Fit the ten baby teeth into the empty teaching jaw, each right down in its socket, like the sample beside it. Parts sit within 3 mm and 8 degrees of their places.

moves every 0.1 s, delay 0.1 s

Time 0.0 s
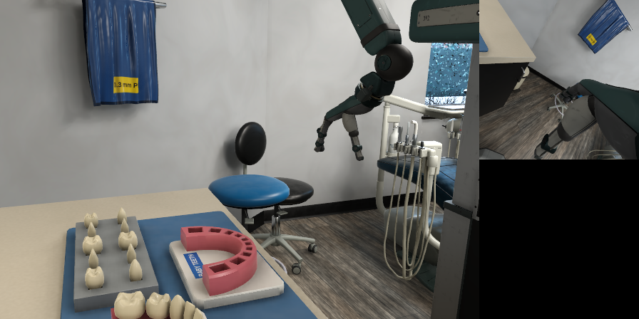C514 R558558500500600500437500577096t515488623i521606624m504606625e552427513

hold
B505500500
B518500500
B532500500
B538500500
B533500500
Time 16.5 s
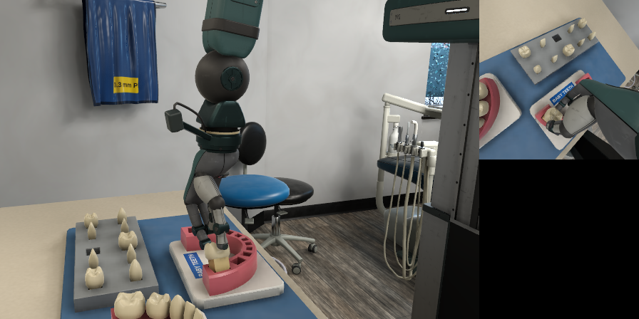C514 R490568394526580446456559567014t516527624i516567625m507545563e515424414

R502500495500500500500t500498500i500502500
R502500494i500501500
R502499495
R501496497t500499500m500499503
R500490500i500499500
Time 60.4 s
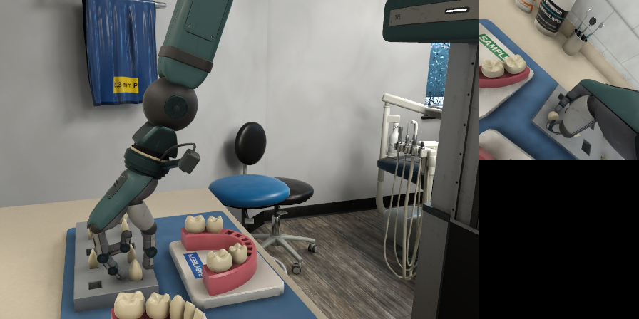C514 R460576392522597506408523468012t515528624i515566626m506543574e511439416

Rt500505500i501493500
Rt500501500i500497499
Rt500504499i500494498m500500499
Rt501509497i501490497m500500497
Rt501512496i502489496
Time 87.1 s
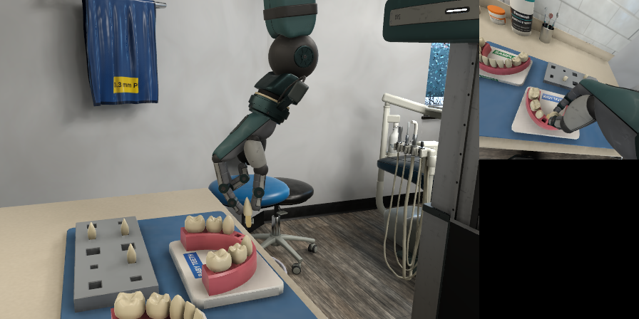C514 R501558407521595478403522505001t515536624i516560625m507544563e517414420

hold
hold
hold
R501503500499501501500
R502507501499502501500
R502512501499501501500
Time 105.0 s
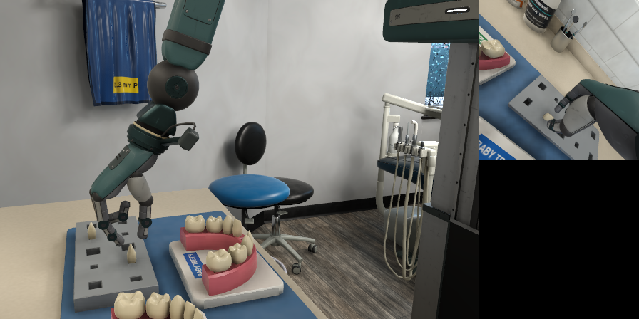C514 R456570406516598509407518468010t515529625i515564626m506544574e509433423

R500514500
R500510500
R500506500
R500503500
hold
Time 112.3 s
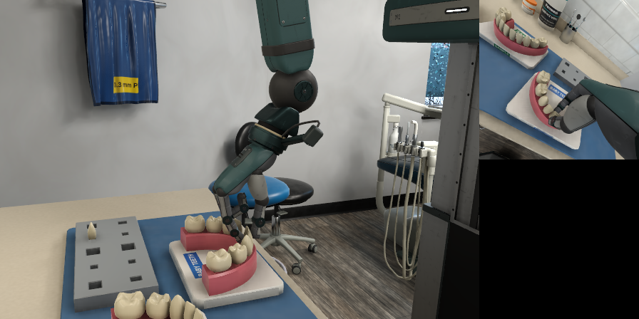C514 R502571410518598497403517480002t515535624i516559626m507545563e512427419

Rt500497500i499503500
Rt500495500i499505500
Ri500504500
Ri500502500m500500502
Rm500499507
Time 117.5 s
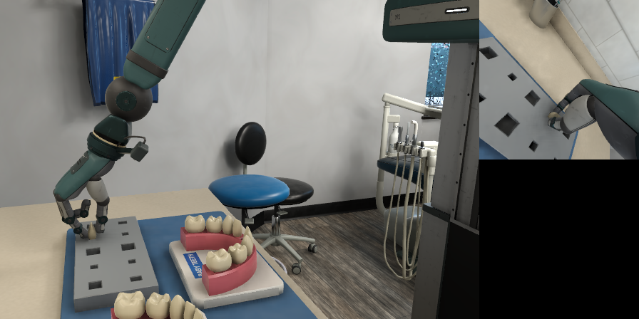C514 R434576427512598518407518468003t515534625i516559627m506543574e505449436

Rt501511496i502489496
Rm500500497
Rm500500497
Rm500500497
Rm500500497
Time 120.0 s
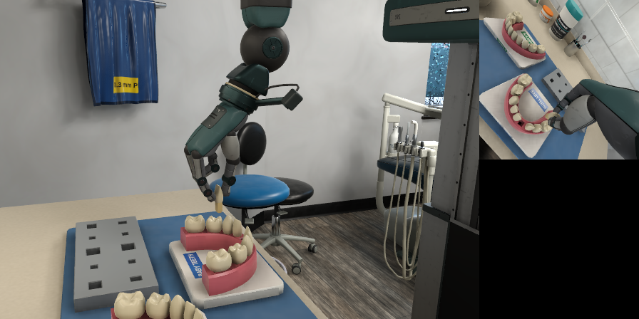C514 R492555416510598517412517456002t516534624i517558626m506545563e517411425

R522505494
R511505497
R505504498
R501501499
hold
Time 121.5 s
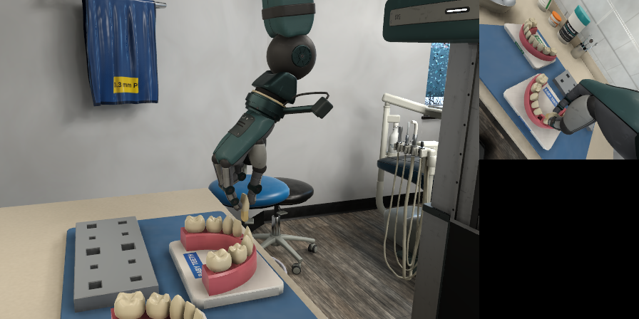C514 R500559414509598517413516453002t516534624i517558626m506545563e516414421

R500514500
R500512500
R500510501
R500508500
R500506500
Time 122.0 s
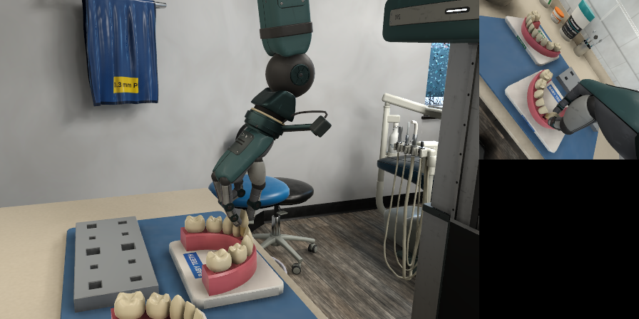C514 R500566414509598517413516454002t516534624i517558626m506545563e514421421

R500505500
R500503500t503510497
hold
hold
R500501500
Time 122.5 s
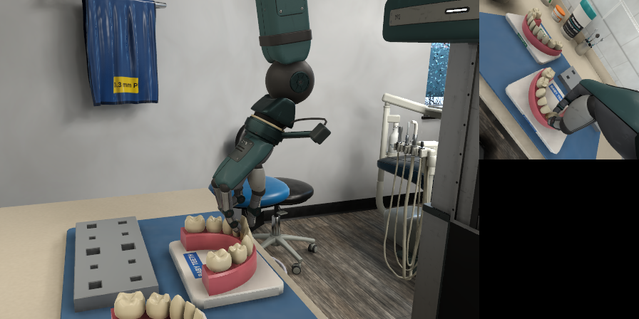C514 R500568414509598517413516454002t517534624i517558626m506545563e513423420

R500503500
R500504500
R500504500
R500504500
R500504500
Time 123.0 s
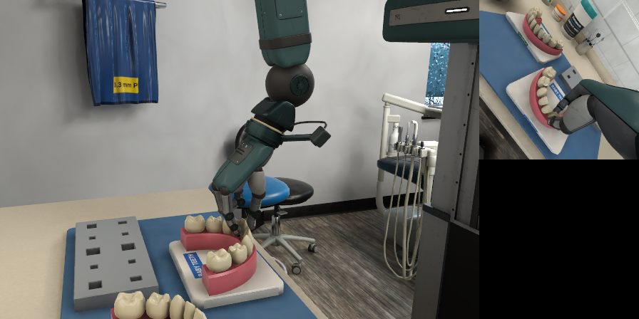C514 R500569414509598517413516453002t517534624i517558626m506545563e513424420

R500504499
R500503499t500510497
hold
R500501500
hold
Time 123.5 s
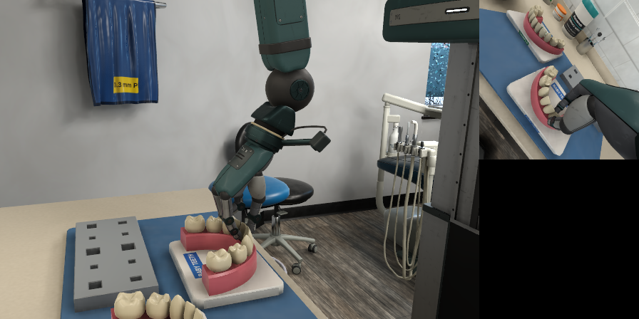C514 R500571414509598517413516453002t517534624i517558626m506545563e512426420

hold
Rt501508498i501493498
Rt500503499i500497499
Rt500499500i500501500
Rt500497500i500503500
Rt500495500i500505500
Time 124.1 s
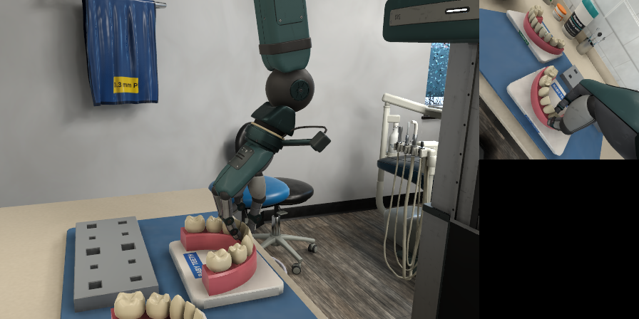C514 R500571414509598517413516453004t516533624i516559626m506545563e512426420

Rt499484500i499517500m500499505
Rt499487500i499515500m500499504
Rt499492500i499509500m500498508
Rm500500506
Rm500500506
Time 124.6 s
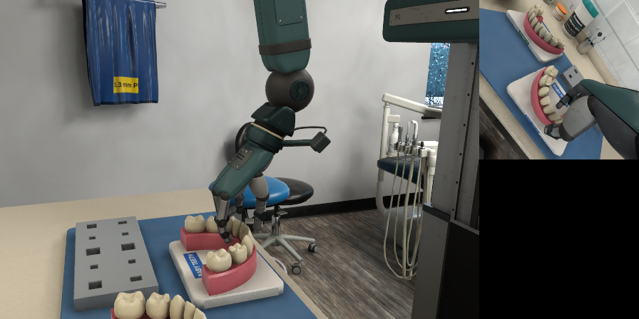C514 R500571414509598517413516453025t515519624i516575626m506543568e512426420

hold
hold
R500499500
R500498500
R500496500
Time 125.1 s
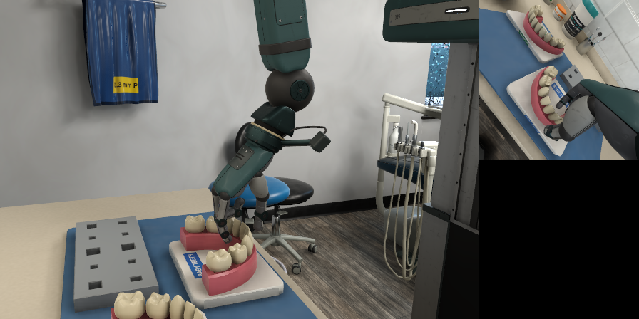C514 R500571414509598517413516453026t515518625i515575626m506543574e512426420

R501491500
R500484500
R496474501
R492467501501500500500
R486462501
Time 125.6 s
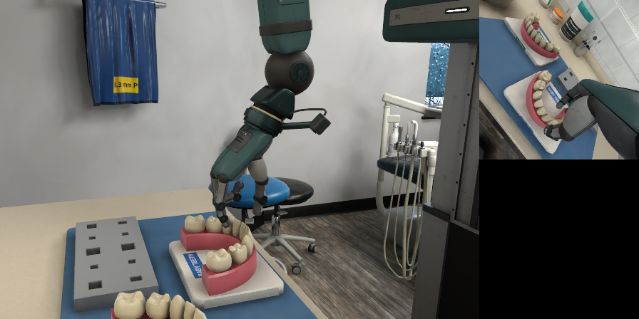C514 R499562414509598517413516453026t515518625i515575626m506543574e514419421

R481461502
R478465502501500500500
R480472502501500500500
R484484502
R489494501
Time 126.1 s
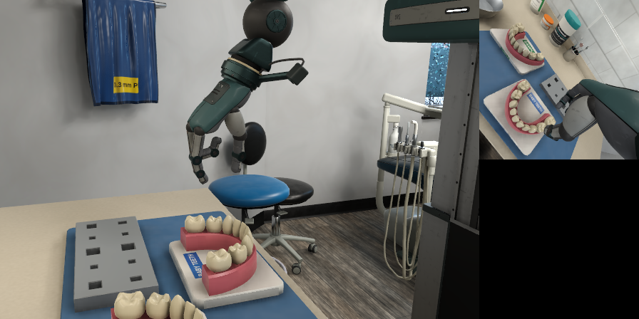C514 R490545415509598519413517454026t515518625i515575626m506543574e522402425

R494500501
hold
hold
hold
hold
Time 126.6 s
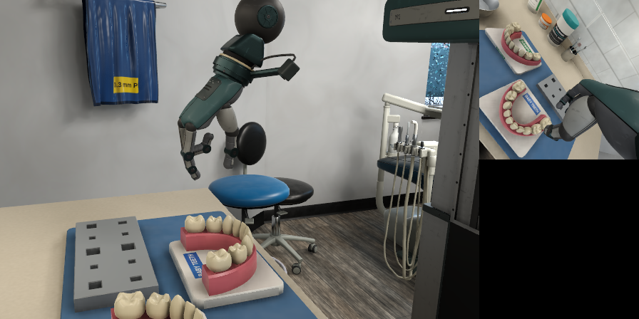C514 R487545415509598519413517454026t515518625i515575626m506543574e522402426

hold
hold
hold
hold
hold
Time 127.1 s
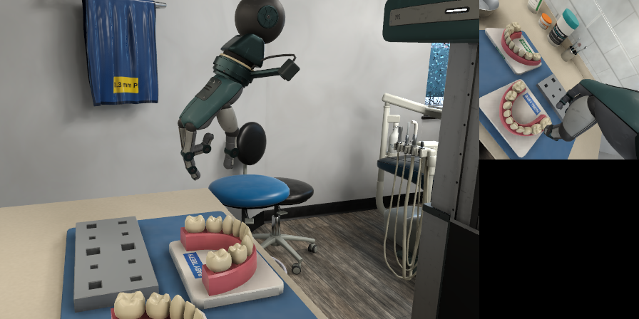C514 R487545415509598519413517454026t515518625i515575626m506543574e522402426

done
